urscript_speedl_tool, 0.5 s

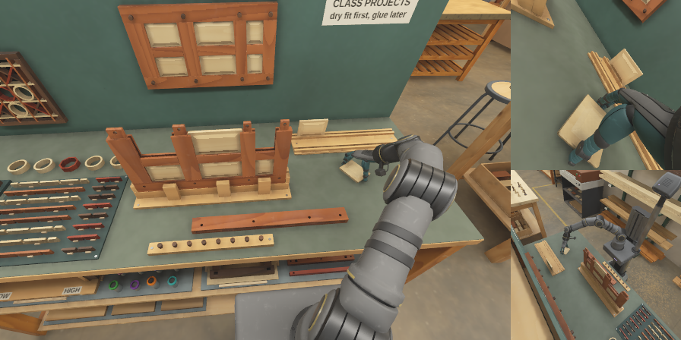R 360 633 567, -1 100 2, -57 -3 82, 81, tips 13 -11 103, 18 86 105, 4 86 105. Base. Head -5 48. Camera 1494, 0 74 67, 100 0 0

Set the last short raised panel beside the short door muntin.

speedl(in_tool([0.044, -0.074, -0.001, 0.01, 0.00, 0.15]), a=5)
rq_move(38)
set_thumb([0.000, 0.000, 0.000])
set_index([0.000, 0.000, 0.000])
set_middle([0.000, 0.000, 0.000])
set_base([0.000, 0.000, 0.000])
set_head([0.00, 0.00])
